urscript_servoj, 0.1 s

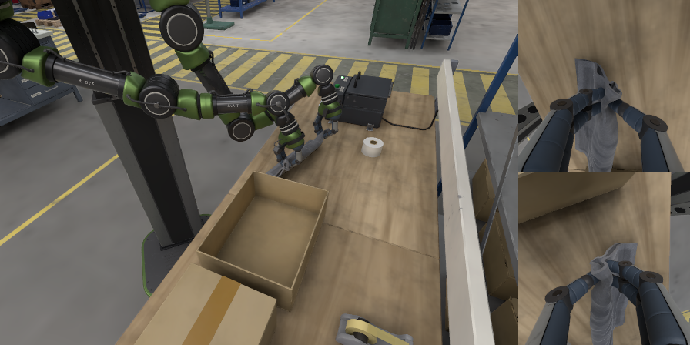R joints -75 60 28 -21 -63 -130, 284 475 948, -15 -3 -99, -84 -53 14, 2, tips 0 -9 145, 12 10 146, -12 10 147. L joints 83 15 106 25 -101 135, 169 684 949, -13 -8 -99, 87 47 -16, 3, tips 0 14 145, 12 -6 147, -12 -6 147. Torso joints 645. Camera 975 139 1573, -72 23 -66, 35 94 -5
servoj([-1.3089, 1.0415, 0.4939, -0.3731, -1.1016, -2.2766]) # right
rq_move(251) # right
set_thumb([0.000, -0.009, 0.145]) # right
set_index([0.012, 0.010, 0.146]) # right
set_middle([-0.012, 0.010, 0.147]) # right
servoj([1.4440, 0.2693, 1.8536, 0.4436, -1.7664, 2.3645]) # left
rq_move(249) # left
set_thumb([0.000, 0.014, 0.145]) # left
set_index([0.012, -0.006, 0.147]) # left
set_middle([-0.012, -0.006, 0.147]) # left
set_torso([0.645])

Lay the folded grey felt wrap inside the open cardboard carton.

servoj([-1.3087, 1.0384, 0.5040, -0.3719, -1.1086, -2.2799]) # right
rq_move(255) # right
set_thumb([0.000, 0.006, 0.137]) # right
set_index([0.012, 0.000, 0.141]) # right
set_middle([-0.012, -0.003, 0.141]) # right
servoj([1.4427, 0.2718, 1.8549, 0.4438, -1.7693, 2.3674]) # left
rq_move(255) # left
set_thumb([0.000, -0.001, 0.138]) # left
set_index([0.012, 0.006, 0.141]) # left
set_middle([-0.012, 0.006, 0.141]) # left
set_torso([0.670])
